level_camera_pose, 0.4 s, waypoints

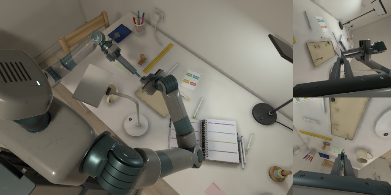R -8 929 547, -40 75 53, -65 17 -74, 12. L -63 911 590, 74 38 -56, 19 -91 -36, 12. Base. Camera 1120, 1 90 43, 100 -1 0
R498732387460575553435517426012 L484728398574538444519409464012 B500500500

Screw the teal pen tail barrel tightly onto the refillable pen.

R497732387460575553435518426008 L484728398574537444519409464000
